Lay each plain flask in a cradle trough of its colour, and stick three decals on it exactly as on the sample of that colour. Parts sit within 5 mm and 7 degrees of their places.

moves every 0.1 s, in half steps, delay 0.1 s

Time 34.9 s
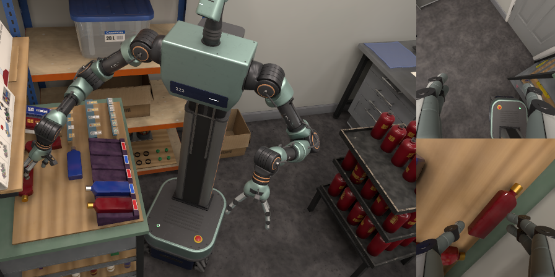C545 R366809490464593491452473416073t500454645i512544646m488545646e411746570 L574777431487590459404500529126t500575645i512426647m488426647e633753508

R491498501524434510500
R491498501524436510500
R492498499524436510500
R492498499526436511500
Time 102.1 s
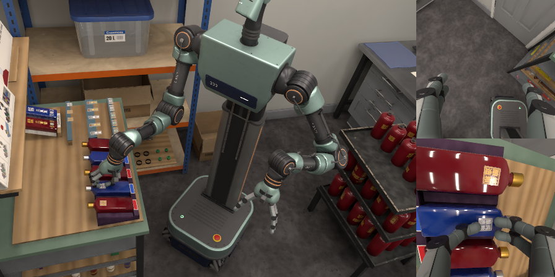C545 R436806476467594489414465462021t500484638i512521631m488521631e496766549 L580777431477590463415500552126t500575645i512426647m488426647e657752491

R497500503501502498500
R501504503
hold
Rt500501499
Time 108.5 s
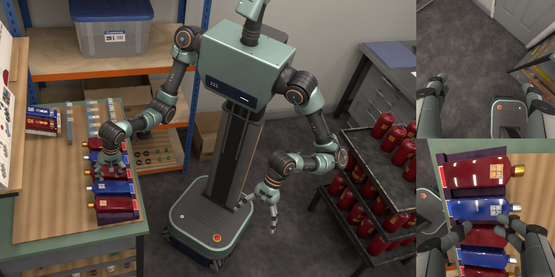C545 R440796482490599497405489472042t500467641i512527640m488524640e487763547 L580777431477590463415500552126t500575645i512426647m488426647e657752491

R442492599501500498500t500504491i500496495m500498495
R436500603501500498500i500498499m500497499
R436504603501500496500t500503498i500495499m500495499
R438506599t500498503
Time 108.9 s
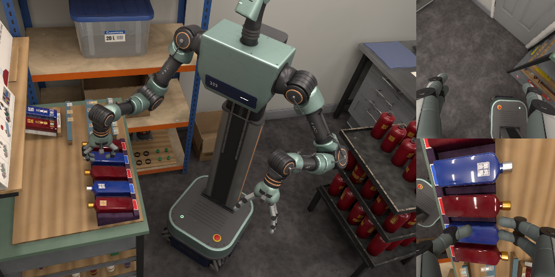C545 R427795503491600497404491472040t500470629i512527631m488527631e472763567 L580777431477590463415500552126t500575645i512426647m488426647e657752491

R438510599501500498500t500504500
R438512599501500498500m500499500
R434512603501500496500i500499500
R435514601
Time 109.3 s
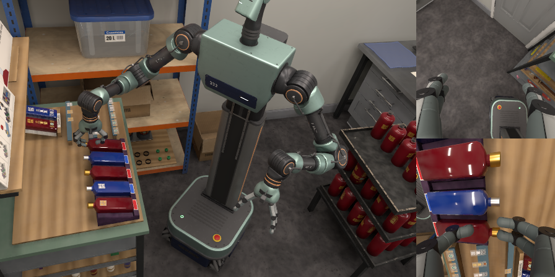C545 R414798523493600498404493472034t500474630i512525630m488525630e458752591 L580777431477590463415500552126t500575645i512426647m488426647e657752491

R436516599501500498500
R438518597499500497500
R438518597499500497500
R438520599501500498500
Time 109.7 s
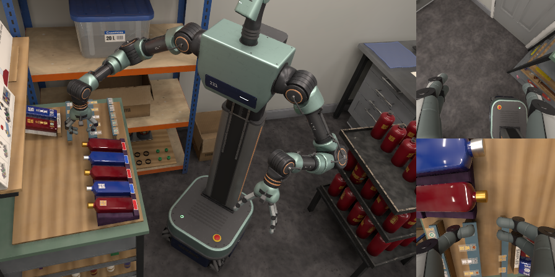C545 R399802544495600498404495472033t500474629i512525630m488525630e449735608 L580777431477590463415500552126t500575645i512426647m488426647e657752491

R439524596501500498500
R439528596501500498500
R439534594
R447536584
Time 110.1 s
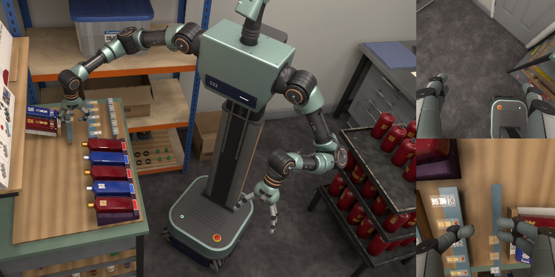C545 R385807565497600499404497472033t500474629i512524630m488525630e445725614 L580777431477590463415500552126t500575645i512426647m488426647e657752491

R459538566
R470534545502500501500
R486522523
hold
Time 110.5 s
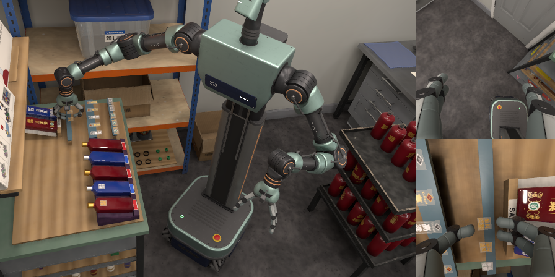C545 R377816577498600499404497472033t500474629i512524630m488525630e446729611 L580777431477590463415500552126t500575645i512426647m488426647e657752491

hold
R504496501
R502498501
R502506501501498498500
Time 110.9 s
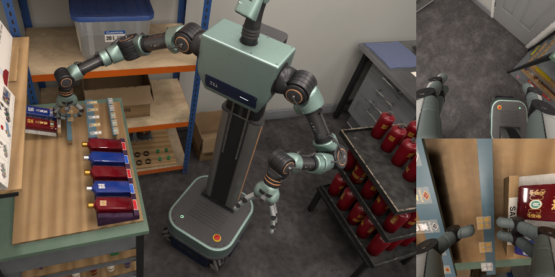C545 R377816577497600499404497472033t500474629i512524630m488525630e446730610 L580777431477590463414500552126t500575645i512426647m488426647e657752491

R503514499
R502516501
R502510501
R504504501
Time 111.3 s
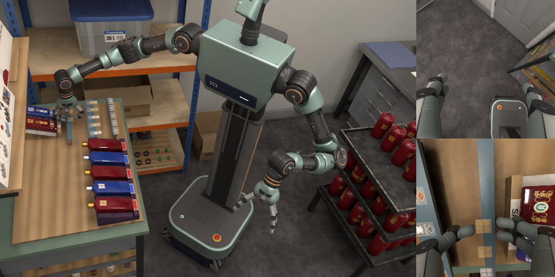C545 R377819577498600499404498471033t500474629i512524630m488525630e447733607 L580777431477590463415500552126t500575645i512426647m488426647e657753491

hold
hold
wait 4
Rt500507500i500492500m500492500
Rt500499500i500499500m500499500
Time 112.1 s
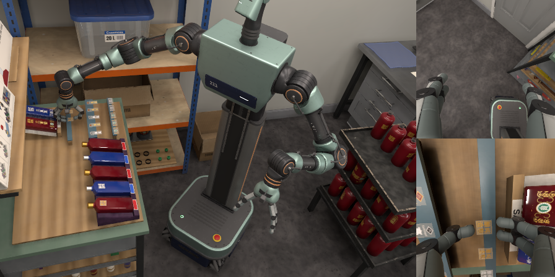C545 R377819577498600500404498471033t500474629i512524630m488525630e447733607 L580777431477590463415500552126t500575645i512426647m488426647e657752491

Rt500500499i500499499m500499499
R503498499t500502500i500500499m500499500
R501496498501500498500t500509500i500500501m500500501
R498496499t500501500i500498500m500498500
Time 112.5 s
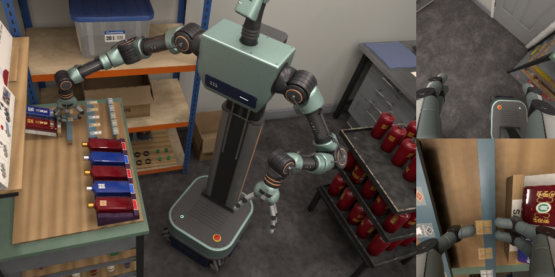C545 R377819577498600500404498471028t500476629i512522630m488522630e447733607 L580777431477590463414500552126t500575645i512426647m488426647e657752491

R496498499t500499499m500498499
Rt500498499i500497499m500497499
R500498500
hold
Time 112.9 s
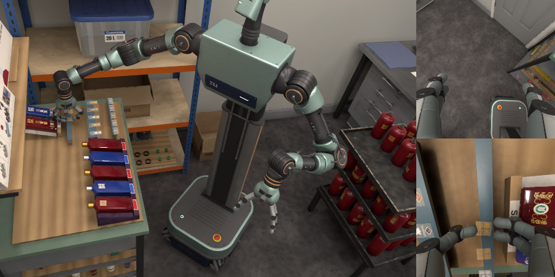C545 R376819576499600500404499471024t500478629i512520630m488520630e446734605 L580777431477590463415500552126t500575645i512426647m488426647e657753491

Rt500504501i500496501m500496501
Rm500496501
Rt500504501i500496501m500496501
R502498501501500498500t500501500i500499500m500499500
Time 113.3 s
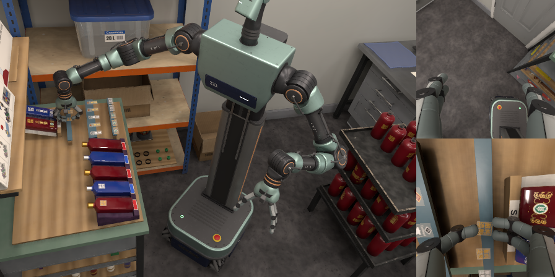C545 R376819577499600500404499471020t500480629i512518630m488518631e446734605 L580777431477590463414500552126t500575645i512426647m488426647e657752491

Rt500499499i500499499m500499499
R504496501501500496500
R504492501
R502490501501500498500
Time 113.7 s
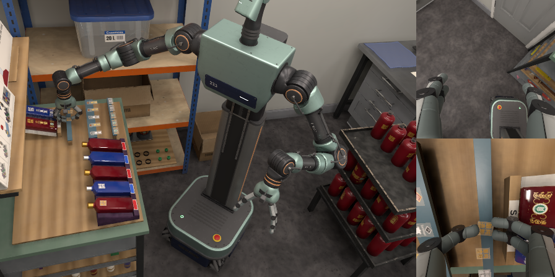C545 R376819576501600500404501471019t500481629i512517631m488517631e446734603 L580777431477590463414500552126t500575645i512426647m488426647e657752491

R501488503t500501500i500498499m500498499
R502486501
R502482501t500502501i500498500m500498500
R502480501t500501500i500499500m500499500
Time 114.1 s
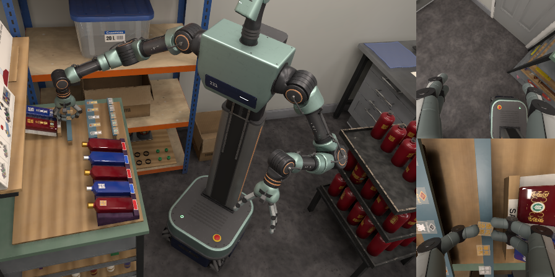C545 R376817577501600501404502471017t500482629i512516630m488516630e445734604 L580777431477590463415500552126t500575645i512426647m488426647e657752491

R502484501
Rt500502499m500498499
hold
hold
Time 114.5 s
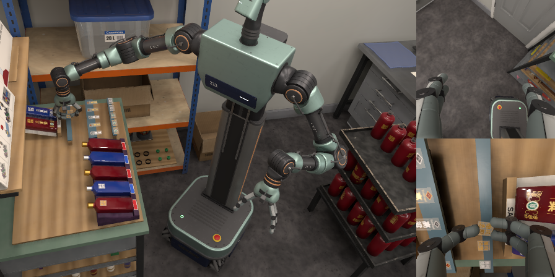C545 R376815577501600501404502471016t500482629i512515630m488515631e445732605 L580777431477590463415500552126t500575645i512426647m488426647e657752491

R511480487
R523464468499498502500
R541456446498496506500
R556458428497496508500
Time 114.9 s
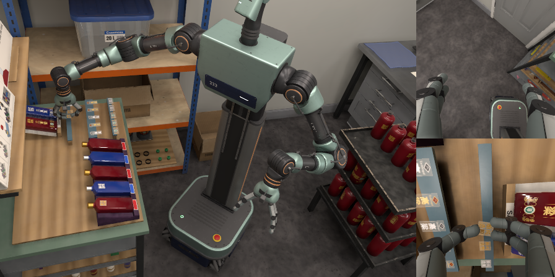C545 R377812574501600501404501471016t500483629i512515630m488515631e445730608 L580777431478590463414500552126t500575645i512426647m488426647e657752491

R564462414497496508500
R567468406499494508500
R567474406499494510500
R568478404496494511500
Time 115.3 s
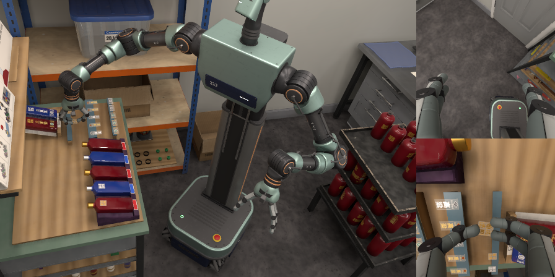C545 R390804556495600500406495467016t500483629i512515630m488515630e446726613 L580777431477590463414500552126t500575645i512426647m488426647e657753491

R568482404496494511500
R567484406496492511500
R568486403496492511500
R566488404496492511500
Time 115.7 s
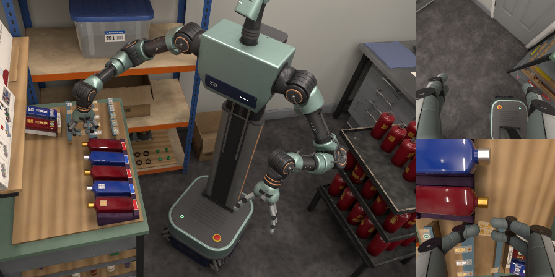C545 R405800536486599497408486463016t500483629i512515630m488515630e451739607 L580777431477590463414500552126t500575645i512426647m488426647e657753491

R566492402496494511500
R566494404499494510500
R566500404499494510500
R560506408497494509500
